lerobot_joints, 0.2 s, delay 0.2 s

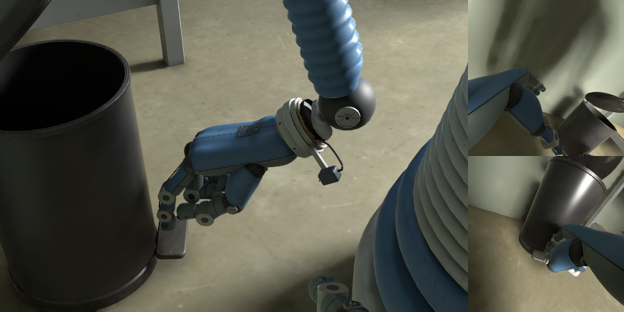R joints 38 9 16 56 9 70 7, 405 -377 64, 29 -6 -96, 81 -52 28, 0, tips 39 113 163, 37 133 200, 9 64 103, -18 60 95. L joints 56 3 6 73 -45 88 57, 481 31 324, 19 -92 -35, -98 -15 -13, 154, tips 26 17 196, 37 -167 199, 7 -168 200, -22 -169 194. Torso joints 68. Camera 608 426 841, -24 -75 -61, -94 34 -5
{"right_j1.pos": 38.2, "right_j2.pos": 9.5, "right_j3.pos": 16.0, "right_j4.pos": 55.6, "right_j5.pos": 8.7, "right_j6.pos": 70.4, "right_j7.pos": 7.1, "right_grip.pos": 0, "right_thumb_x.pos": 39.0, "right_thumb_y.pos": 113.4, "right_thumb_z.pos": 163.2, "right_index_x.pos": 37.1, "right_index_y.pos": 133.1, "right_index_z.pos": 199.7, "right_middle_x.pos": 9.4, "right_middle_y.pos": 64.4, "right_middle_z.pos": 103.3, "right_ring_x.pos": -18.1, "right_ring_y.pos": 60.1, "right_ring_z.pos": 94.6, "left_j1.pos": 56.0, "left_j2.pos": 3.0, "left_j3.pos": 6.4, "left_j4.pos": 72.6, "left_j5.pos": -45.0, "left_j6.pos": 87.8, "left_j7.pos": 56.7, "left_grip.pos": 100, "left_thumb_x.pos": 26.4, "left_thumb_y.pos": 17.3, "left_thumb_z.pos": 196.4, "left_index_x.pos": 37.1, "left_index_y.pos": -167.0, "left_index_z.pos": 198.5, "left_middle_x.pos": 7.0, "left_middle_y.pos": -167.6, "left_middle_z.pos": 199.6, "left_ring_x.pos": -22.1, "left_ring_y.pos": -168.6, "left_ring_z.pos": 193.7, "t1.pos": 68.4}

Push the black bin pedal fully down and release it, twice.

{"right_j1.pos": 36.2, "right_j2.pos": 8.8, "right_j3.pos": 16.1, "right_j4.pos": 51.5, "right_j5.pos": 8.8, "right_j6.pos": 68.4, "right_j7.pos": 6.9, "right_grip.pos": 0, "right_thumb_x.pos": 38.7, "right_thumb_y.pos": 113.2, "right_thumb_z.pos": 163.3, "right_index_x.pos": 36.7, "right_index_y.pos": 132.8, "right_index_z.pos": 200.0, "right_middle_x.pos": 9.4, "right_middle_y.pos": 64.4, "right_middle_z.pos": 103.1, "right_ring_x.pos": -18.1, "right_ring_y.pos": 60.2, "right_ring_z.pos": 94.5, "left_j1.pos": 56.0, "left_j2.pos": 3.0, "left_j3.pos": 6.4, "left_j4.pos": 72.6, "left_j5.pos": -44.9, "left_j6.pos": 87.8, "left_j7.pos": 56.6, "left_grip.pos": 100, "left_thumb_x.pos": 26.4, "left_thumb_y.pos": 17.3, "left_thumb_z.pos": 196.4, "left_index_x.pos": 37.1, "left_index_y.pos": -167.0, "left_index_z.pos": 198.5, "left_middle_x.pos": 7.0, "left_middle_y.pos": -167.6, "left_middle_z.pos": 199.6, "left_ring_x.pos": -22.1, "left_ring_y.pos": -168.6, "left_ring_z.pos": 193.7, "t1.pos": 68.4}
